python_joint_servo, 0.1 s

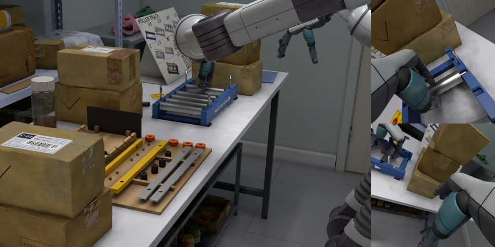R joints -19 22 52 138 44 -81 5, 304 -562 167, 0 0 -100, 94 -34 0, 119, tips 21 -14 152, 30 130 154, 6 130 155. L joints 81 -6 -88 61 83 -49 -33, 623 -384 52, 0 0 -100, 6 100 0, 20, tips 22 -30 154, 23 -85 155, 9 -55 80. Torso joints 515. Base. Camera 146 1513 617, 26 -90 -34, -96 -29 3
right.servo_j([-0.328, 0.389, 0.911, 2.401, 0.771, -1.408, 0.093])
right.gripper.move(0.119)
right.move_thumb(0.021, -0.014, 0.152)
right.move_index(0.030, 0.130, 0.154)
right.move_middle(0.006, 0.130, 0.155)
left.servo_j([1.414, -0.108, -1.533, 1.073, 1.448, -0.856, -0.570])
left.gripper.move(0.020)
left.move_thumb(0.022, -0.030, 0.154)
left.move_index(0.023, -0.085, 0.155)
left.move_middle(0.009, -0.055, 0.080)
torso.move(0.515)
base.move(0.000, 0.000, 0.000)

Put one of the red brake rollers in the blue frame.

left.servo_j([1.423, -0.103, -1.529, 1.090, 1.446, -0.864, -0.555])
left.gripper.move(0.019)
left.move_index(0.022, -0.086, 0.155)
left.move_middle(0.009, -0.055, 0.088)
